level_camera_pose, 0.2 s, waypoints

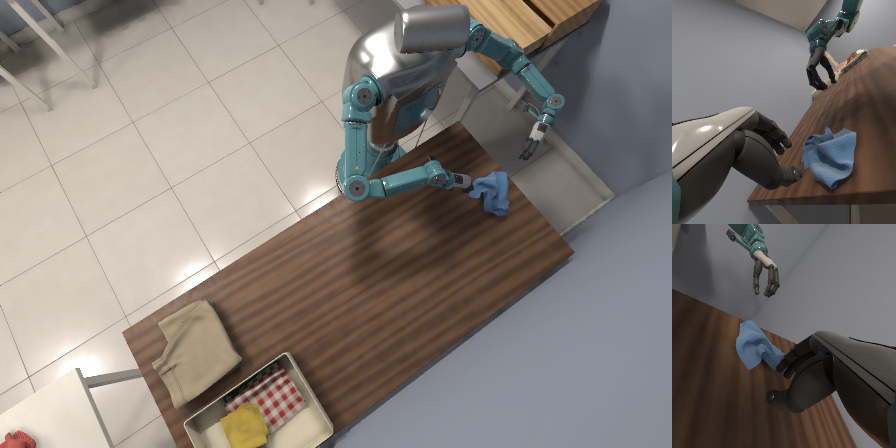R 488 1350 557, 19 98 -1, 98 -19 -2, 30, tips 15 24 124, 21 69 126, 4 70 125. L 779 1365 720, -26 81 -52, 35 58 73, 30, tips 15 -24 124, 21 -70 126, 4 -70 125. Base. Camera 1487, 0 96 29, 100 0 0
R622837389519598499598481498030t500500500i500500500m500500500 L695841430474581448535558573030t500500500i500500500m500500500 B500500500

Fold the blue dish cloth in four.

R630842392517598501598483510030i500499500 L694846429465579449543562566030i500500499
